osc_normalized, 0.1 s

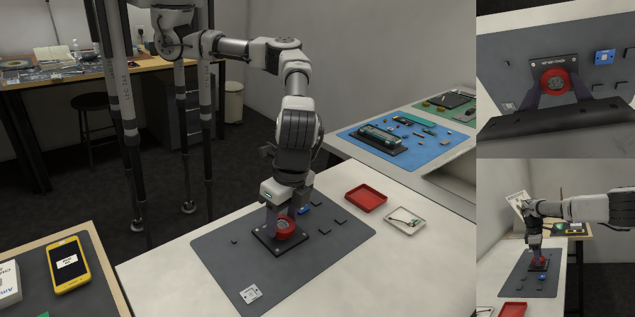R 847 -17 39, 0 1 -100, -17 98 1, 55. Camera 1180 -348 487, -71 46 -54, 52 85 4

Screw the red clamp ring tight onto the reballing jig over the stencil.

[0.000, 0.000, 0.000, 0.000, 0.000, 0.000, -0.25]
